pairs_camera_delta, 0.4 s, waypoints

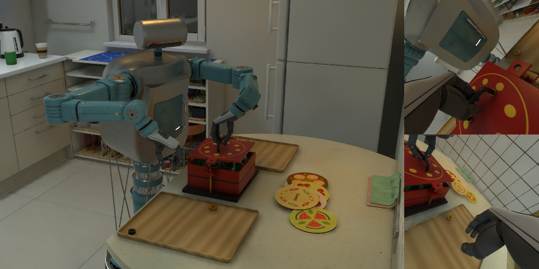R -113 108 1579, 0 94 35, 99 6 -16, 21, tips 15 29 124, 24 65 125, 6 65 125. L 80 29 1851, -4 97 22, 93 12 -36, 6, tips 15 -37 124, 24 -57 125, 6 -58 125. Base. Camera 1614, -1 -94 -35

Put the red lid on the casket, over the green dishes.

R: grip=+1 thumb thumb_x=+0 thumb_y=+0 thumb_z=+0 index index_x=+0 index_y=+0 index_z=+0 middle middle_x=+0 middle_y=+0 middle_z=+0 | L: position x=+0 y=-11 z=-3 rotation rx=+0.2 ry=-1.1 rz=-0.2 grip=+7 thumb thumb_x=+0 thumb_y=+4 thumb_z=+0 index index_x=+0 index_y=-4 index_z=+0 middle middle_x=+0 middle_y=-3 middle_z=+0 | base forward=+0 left=+0 turn_left=+0.0
